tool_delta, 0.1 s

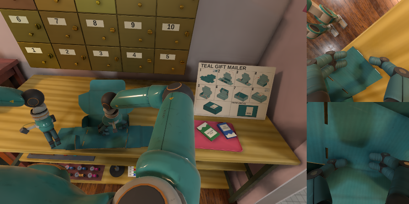R -178 647 500, -9 99 12, -92 -4 -39, 45, tips 0 -31 130, 12 31 131, -12 31 131. L -442 631 417, 3 98 -17, -72 14 68, 46, tips 0 33 130, 12 -31 130, -12 -31 130. Base. Camera 651, 3 66 75, 100 -4 0

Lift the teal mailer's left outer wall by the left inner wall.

R502500510501500500505t500498502i500506506m500500500 L504505512500502496501i500500500m500500501 B500500500
